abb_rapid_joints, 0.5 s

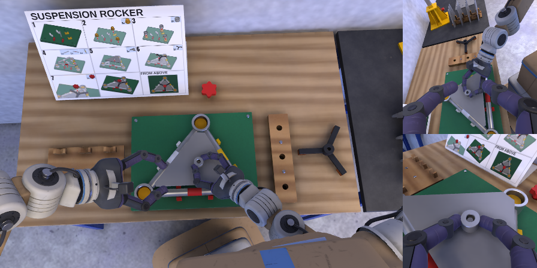R joints -23 -4 -23 99 5 -22 78, 359 -76 115, 78 31 -54, 36 -93 -2, 19, tips 0 -17 146, 0 18 146. L joints 61 31 -48 113 -77 9 134, 316 33 383, -15 -76 -63, -89 39 -26, 32, tips 0 25 146, 0 -24 147. Torso joints 743. Base. Camera 157 18 1159, 25 -12 -96, -44 -90 0
T_ROB_R: MoveAbsJ [-22.7,-4.4,-22.6,99.4,5.0,-22.2,77.7], vmax, fine, tool0;
T_ROB_R: g_MoveTo 18.9;
T_ROB_R: Set_thumb [0.0,-17.4,145.6];
T_ROB_R: Set_index [0.0,18.1,145.8];
T_ROB_L: MoveAbsJ [60.6,31.1,-48.4,112.8,-76.9,9.2,134.1], vmax, fine, tool0;
T_ROB_L: g_MoveTo 31.9;
T_ROB_L: Set_thumb [0.0,24.7,146.1];
T_ROB_L: Set_index [0.0,-23.8,146.7];
Set_torso [742.6];
Set_base [0.0,0.0,0.0];

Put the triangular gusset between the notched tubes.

T_ROB_R: MoveAbsJ [-19.8,-4.5,-21.2,88.2,3.3,-13.8,79.6], vmax, fine, tool0;
T_ROB_R: g_MoveTo 4.0;
T_ROB_R: Set_thumb [0.0,1.6,137.3];
T_ROB_R: Set_index [0.0,-8.3,133.5];
T_ROB_L: g_MoveTo 32.2;
T_ROB_L: Set_thumb [0.0,24.8,146.3];
T_ROB_L: Set_index [0.0,-24.4,146.7];
Set_base [0.3,0.1,0.0];
